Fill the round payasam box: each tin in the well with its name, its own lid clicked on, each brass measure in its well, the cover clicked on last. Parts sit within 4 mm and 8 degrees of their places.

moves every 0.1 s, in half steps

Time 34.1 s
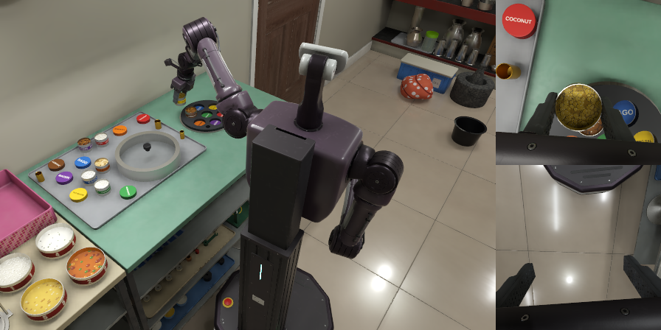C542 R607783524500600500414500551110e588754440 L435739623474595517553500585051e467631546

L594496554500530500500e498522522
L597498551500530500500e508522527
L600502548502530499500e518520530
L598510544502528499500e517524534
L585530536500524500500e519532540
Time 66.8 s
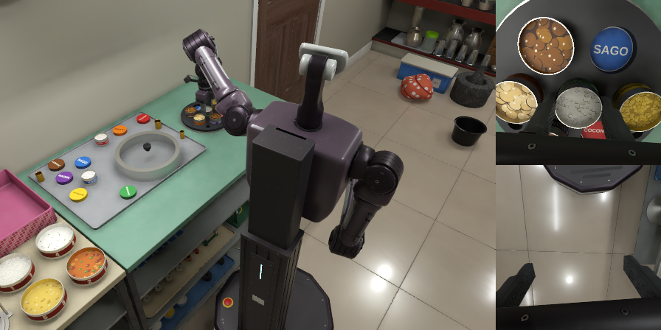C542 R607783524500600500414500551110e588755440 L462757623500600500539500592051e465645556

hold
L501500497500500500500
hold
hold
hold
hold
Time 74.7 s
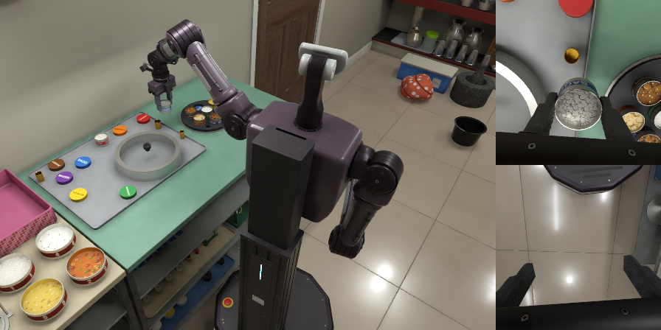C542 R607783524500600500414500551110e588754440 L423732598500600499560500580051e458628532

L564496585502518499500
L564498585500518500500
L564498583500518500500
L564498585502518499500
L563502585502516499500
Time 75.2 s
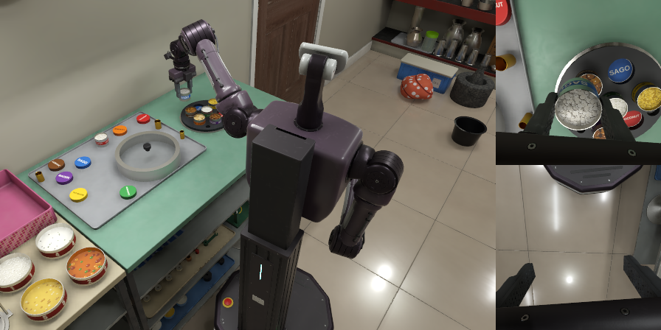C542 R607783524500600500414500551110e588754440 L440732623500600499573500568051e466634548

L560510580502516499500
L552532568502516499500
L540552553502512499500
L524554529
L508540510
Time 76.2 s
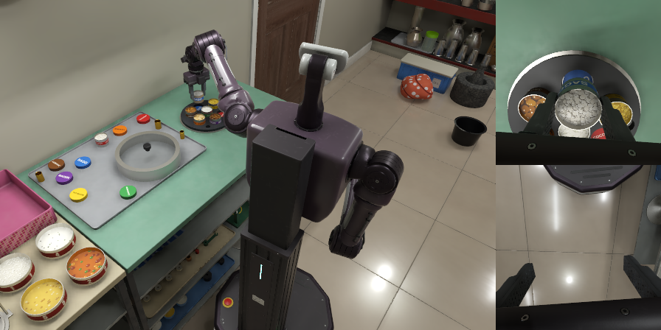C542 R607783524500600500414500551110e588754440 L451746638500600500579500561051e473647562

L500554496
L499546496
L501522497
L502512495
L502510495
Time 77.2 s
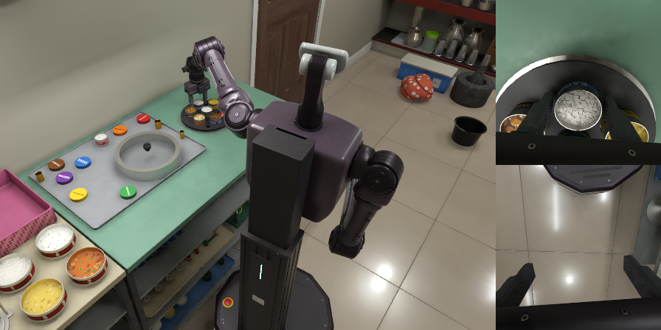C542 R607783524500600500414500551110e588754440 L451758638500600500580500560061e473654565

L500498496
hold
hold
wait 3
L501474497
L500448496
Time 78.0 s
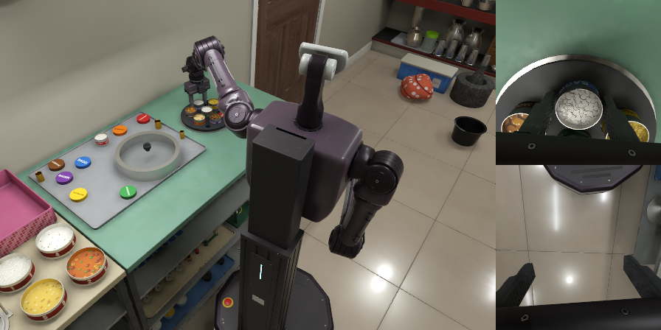C542 R607784524500600500414500551110e588754440 L451756638501600500580500560058e472653564

L495424493
L484416485501500502510
L457440465
L430472445503500501500
L417492435503500503500
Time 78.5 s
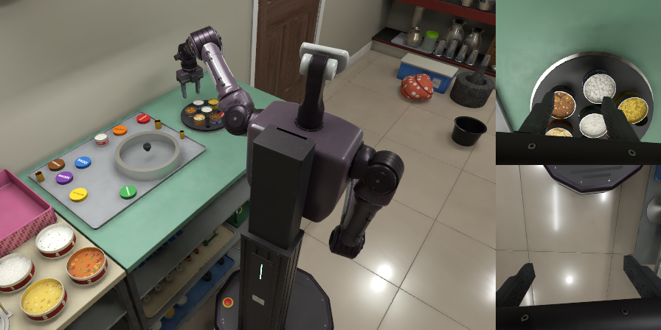C542 R608784524500600500414500551110e588754440 L442740631500600501580500560058e469642556

L416496436503500503500
L418498437503500503500e471488468
L418498437503500503500
L418496437503500503500
L418498437503500503500
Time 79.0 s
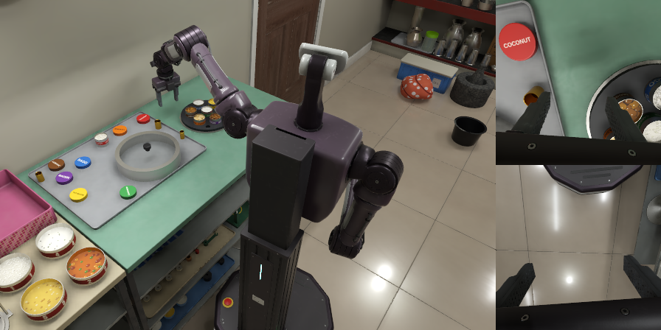C542 R607784524500600500414500551110e588755440 L419740614497600505580499560068e459638545

L416498438
L416498438503500503500
L416498436
L417498435503500503500
L418498437503500503500
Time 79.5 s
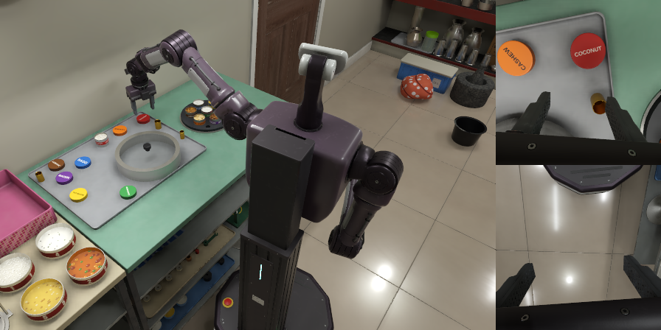C542 R607783524500600500414500551110e588755441 L395740597495600507580499560068e451638536

L418498437503498503500
L418496437503498503500
L418496437503500503500
L416498438503500503500
L416500438504500505500
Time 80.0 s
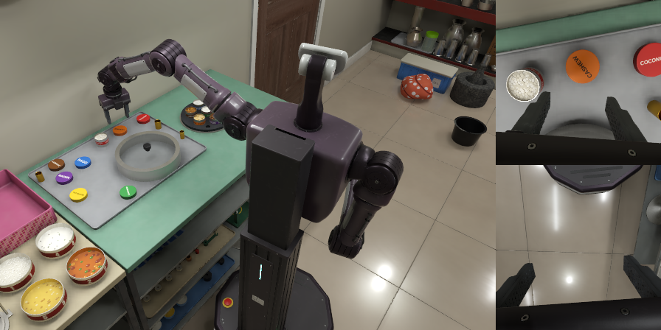C542 R607783524500600500414500551110e588755441 L372740580493599511580499560068e443644529

L424504441
L432510447501500504500
L457520465
L481526484
L493518494
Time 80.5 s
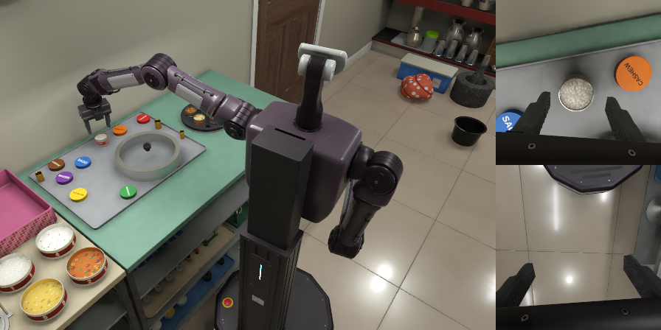C542 R607783524500600500414500551110e588755441 L357744569491599512580500560068e437653526

hold
hold
hold
L501498497502500499500
L501498497
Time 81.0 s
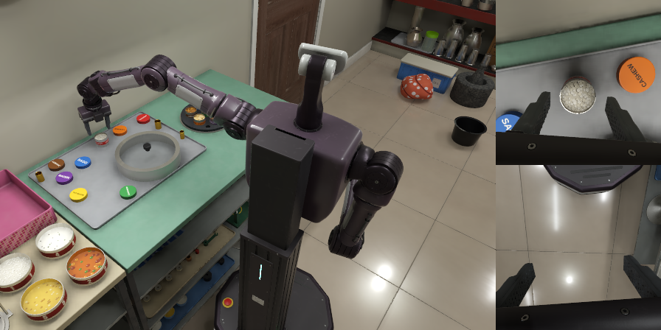C542 R607783524500600500414500551110e588755441 L357746569491599512580500560068e436654526

L501510497
L503530497
L503544497
L501550497
L501538497501500502476
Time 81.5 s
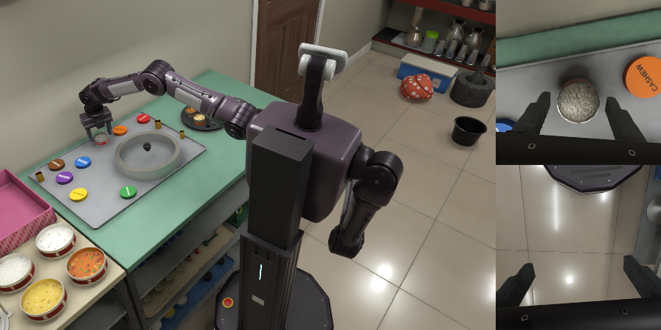C542 R607783524500600500414500551110e588755441 L357755569491599512580500560068e435659526

L501518497
hold
hold
hold
hold
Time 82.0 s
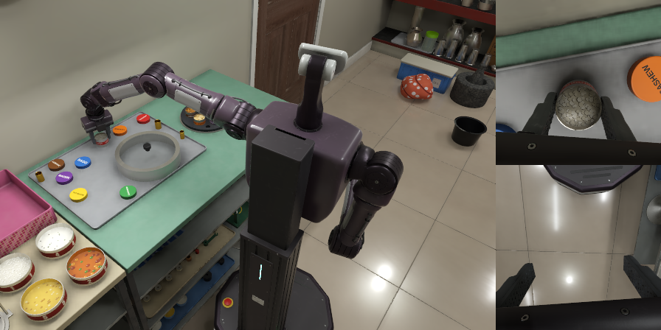C542 R607783524500600500414500551110e588755441 L357757569490599513580500560051e435661527

hold
hold
L501498497500500500492
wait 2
L504476499
L509450501
L526430507
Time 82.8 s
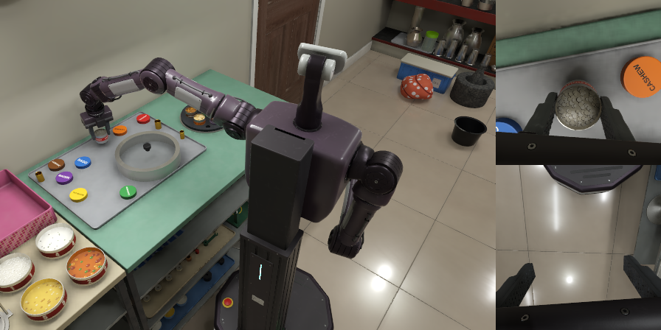C542 R607783524500600500414500551110e588755441 L357752569490599512580500560051e436657526

L550426517
L572440530
L588460539
L593478542
L595488541
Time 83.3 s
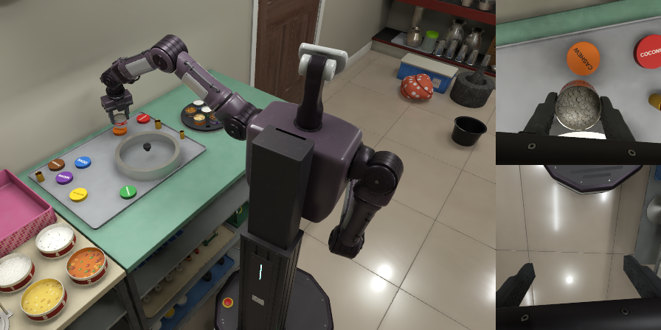C542 R607784524500600500414500551110e588755441 L380739579490599512580501560051e446638526

L595494541
L597496540
L597496540
L596496543
L596498543
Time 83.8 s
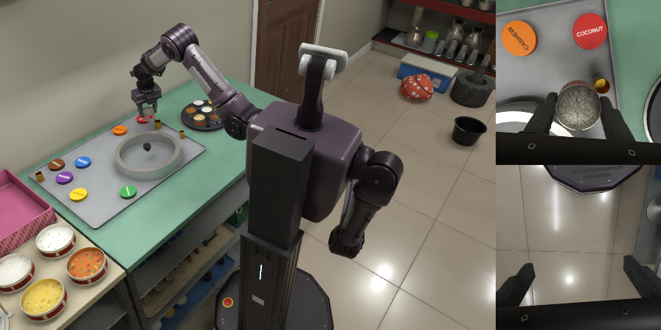C542 R607783524500600500414500551110e588755441 L404738591490599512580500560051e454629528

L595498541
L595498541
L597496542
L595498541e504504516
L597498540e488516513
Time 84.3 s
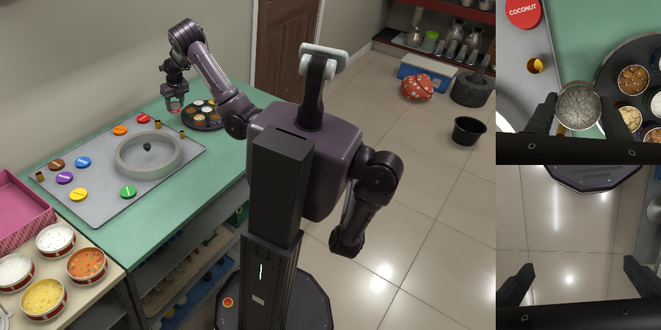C542 R608783524500600500414500551110e588754441 L433738604490599512580501560051e459627531

L595498541e495516521
L596496543
L597498542e512516538
L597498542e509522540
L595498541501500497500
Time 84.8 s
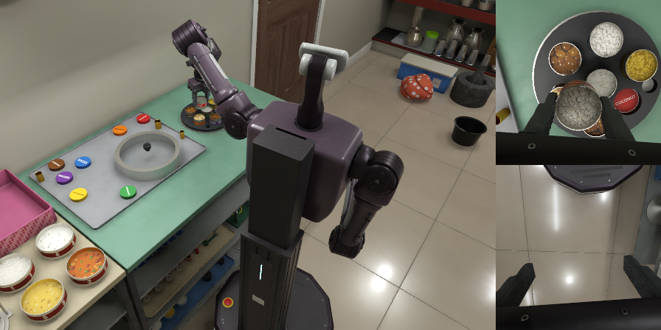C542 R608784524500600500414500551110e588754440 L459738617490599512580500560051e460631539

L593500542
L590510538
L579520534
L553526520
L527528509
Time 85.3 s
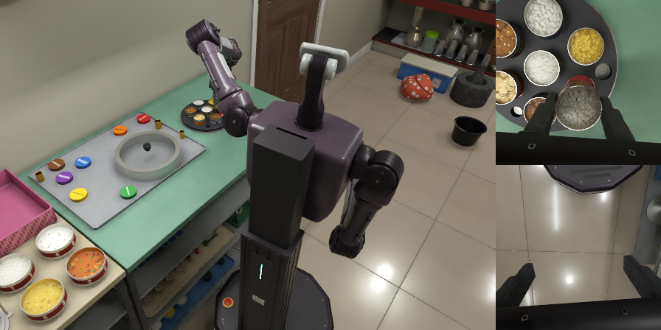C542 R608784524500600500414500551110e588754440 L479744626491599512580500560051e469635551

L509516501
hold
hold
hold
L501528497
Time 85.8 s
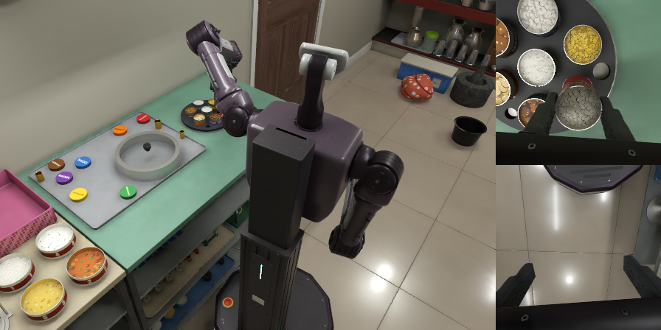C542 R607783524500600500414500551110e588754440 L480746626491599513580499560051e469637553

L501554497
L499546498
L499522498
L501512497
L503510497
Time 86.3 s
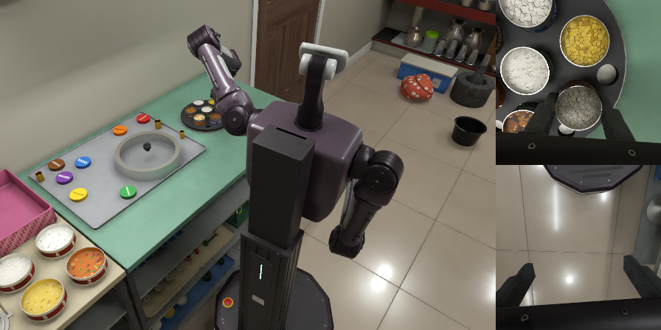C542 R607783524500600500414500551110e588754440 L479756626491599513580499560051e469642557

L501508497
L501506497501500502510
L501502497501500502507
L501498497500500500500
hold
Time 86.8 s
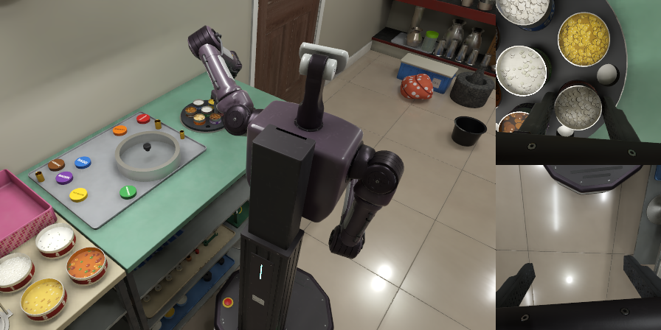C542 R607783524500600500414500551110e588754440 L480757626491599513580500560058e470643558

L499498496
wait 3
L501498497
hold
hold
L501474497
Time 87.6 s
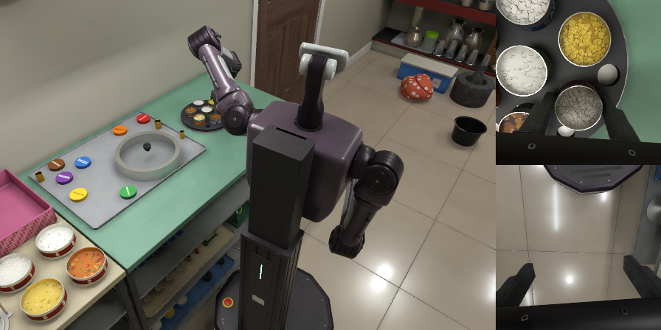C542 R607783524500600500414500551110e588754440 L480758626491599513580500560058e470643557

L499448498
L496422495500502500500
L485414493500506500509
L449438490500518500500
L413474484500528500500
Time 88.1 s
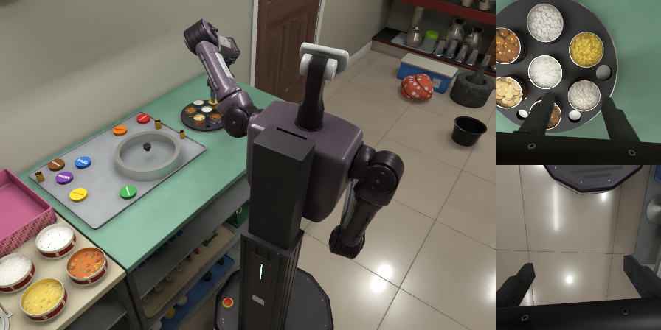C542 R608783524500600500414500551110e588754440 L477741626491599513582500557058e467634549

L397494484500534500500
L397500484500536500500
L399498483501536502500
L399496481501534502500
L399496481500534500500
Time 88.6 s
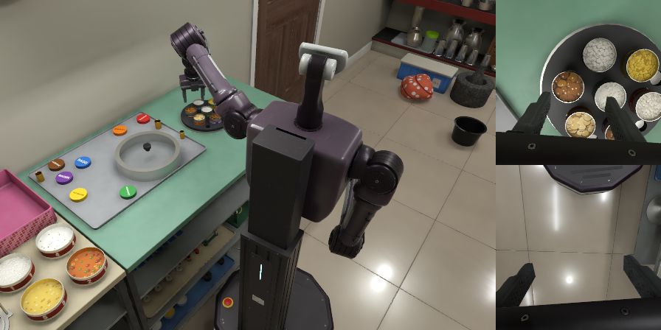C542 R607783524500600500414500551110e588754440 L449740621496599515596500527067e458634541

L397498482500534500500
L397500482501536502500
L397498482501536502500
L399496481500534500500
L399498483500534500500
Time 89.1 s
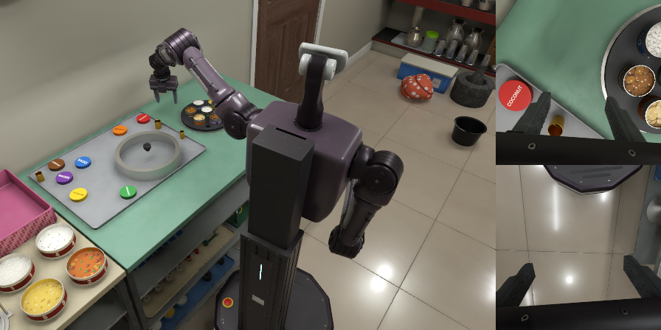C542 R607783524500600500414500551110e588754440 L417740616502599516600500491067e453639540

L399498481501534502500
L401502482501534502500
L415518485500530500500
L437538488500522500500
L466544489
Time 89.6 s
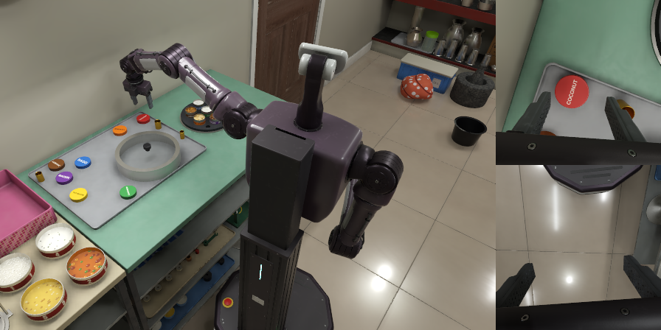C542 R607783524500600500414500551110e588754440 L394743613506599514593499464067e447654544

L490536495501502502500
L501518497
hold
hold
hold
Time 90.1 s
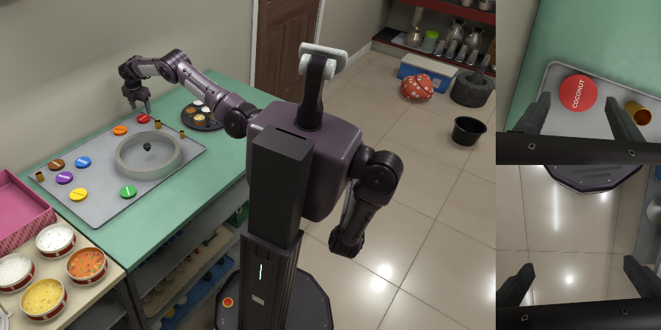C542 R607783524500600500414500551110e588754440 L391750612506599514592500461067e446658545

L501520497
L503540497
L501548497
L501542497502500499481
L502526495
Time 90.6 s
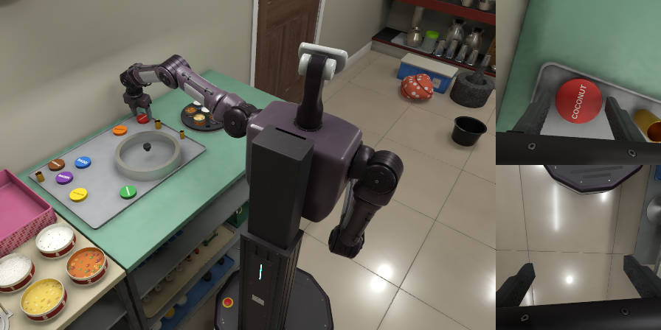C542 R607783524500600500414500551110e588754440 L391760612506599514592500461067e445665546

L501508497
hold
L502498495
hold
hold
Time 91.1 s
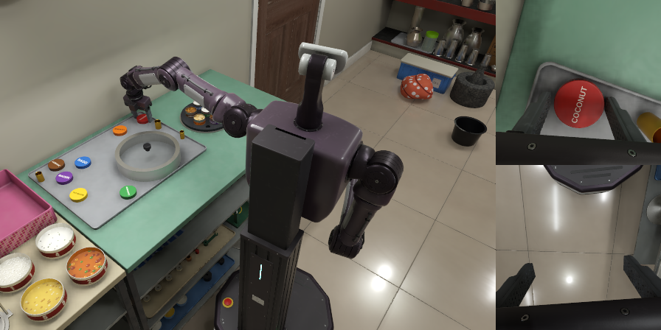C542 R607783524500600500414500551110e588754440 L391761613506599514592500461067e444666546

hold
hold
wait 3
L502496495
hold
L502496495
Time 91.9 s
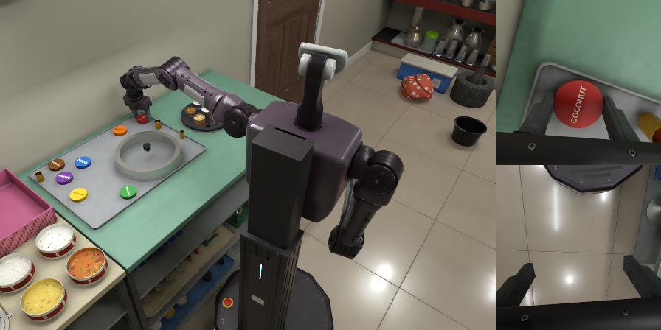C542 R607783524500600500414500551110e588754440 L391761612506599514592500461058e444665546

hold
hold
L505474496
L512452498500496500500
L536438504500488500500
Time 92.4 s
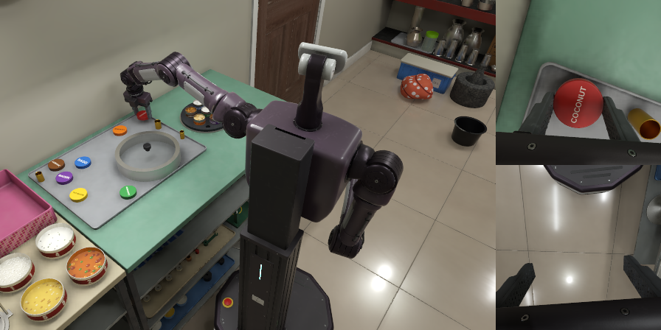C542 R607783524500600500414500551110e588754440 L393755613506599515593500464058e445661546

L564438505500480500500
L585452508500472500500
L593470509500468500500
L599484512500468500500
L601492513500468500500
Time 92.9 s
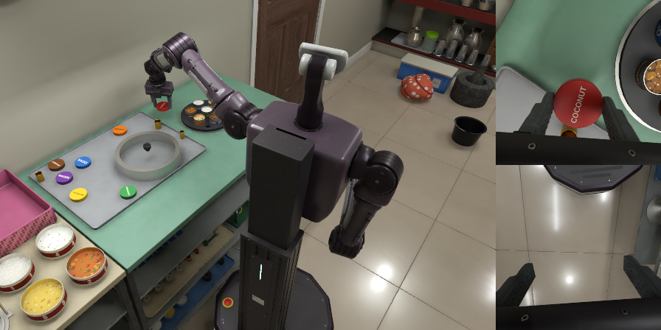C542 R607784524500600500414500551110e588754440 L417746616501599516600501491058e452642542

L601496513499466498500
L601496513499466498500
L601498513500466500500
L601498513500466500500
L600498511499466498500
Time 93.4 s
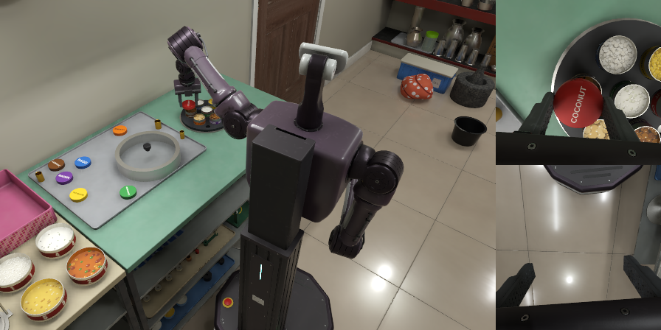C542 R607783524500600500414500551110e588754440 L445746621496599515597500524058e456637542

L601498513499466498500
L601498513500466500500
L600498511500466500500
L596500510500468500500
L587504509500472500500
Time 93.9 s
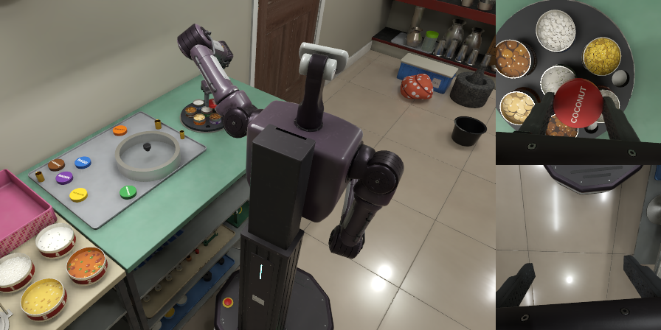C542 R607783524500600500414500551110e588754440 L470746624492599513586500551058e463638549

L564510505502480499500
L539514502501486497500
L517508500
hold
hold
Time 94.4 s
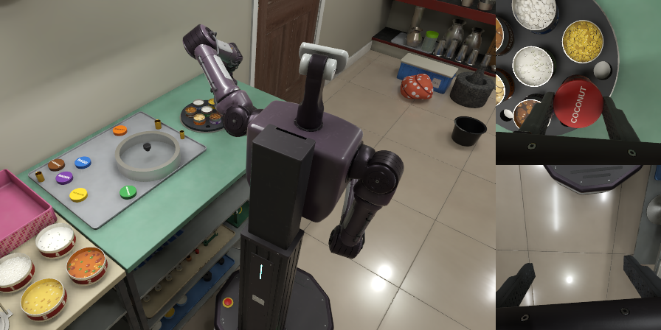C542 R607783524500600500414500551110e588754440 L480749626491599512580500560058e467640554

hold
L501498497
hold
L499502498
L499506498
L499508498
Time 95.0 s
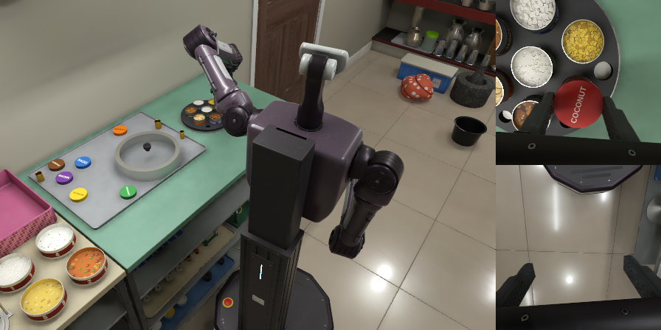C542 R607783524500600500414500551110e588754440 L480750626491599512580500560058e467641554

L500506500
L501508497
L501512497
hold
L501504497500500500500
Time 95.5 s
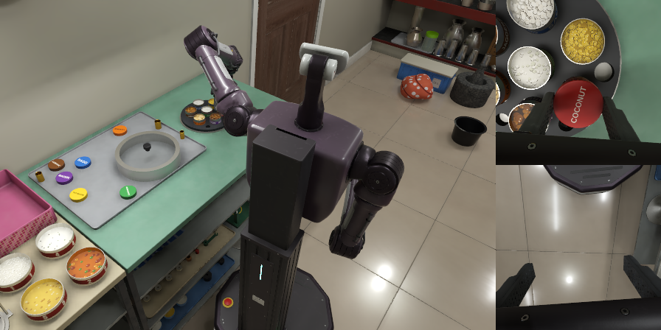C542 R607783524500600500414500551110e588754440 L480752626490599513580500560058e467642555

hold
hold
L500498496500506500500
L500492496500514500500
L501492497499524498500
